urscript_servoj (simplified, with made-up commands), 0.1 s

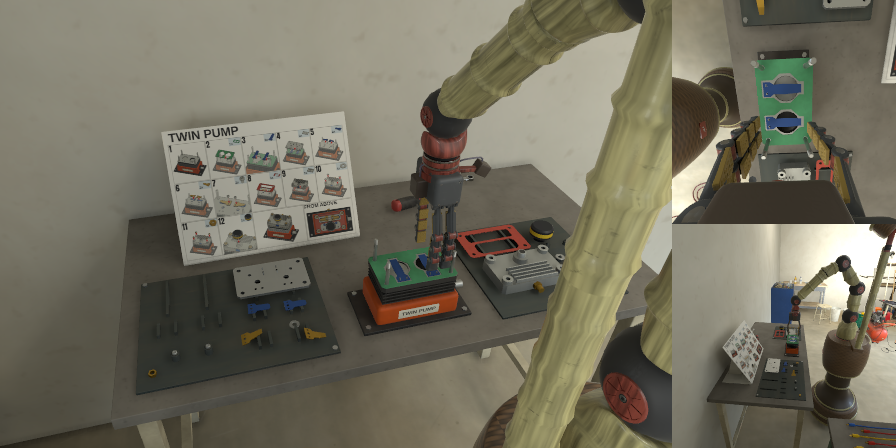R joints -14 0 32 105 0 44 -82, 487 115 951, 0 0 -100, 99 11 0, 75. Torso joints 175. Base. Camera -275 417 1582, 80 -12 -59, -15 -99 0
servoj([-0.2476, -0.0074, 0.5538, 1.8287, -0.0049, 0.7653, -1.4287])
rq_move(110)
set_torso([0.175])
set_base([0.000, 0.000, 0.0000])

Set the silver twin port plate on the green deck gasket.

servoj([-0.2888, -0.0041, 0.5119, 1.7873, -0.0058, 0.8472, -1.3872])
rq_move(47)
set_base([0.000, 0.000, 0.0003])
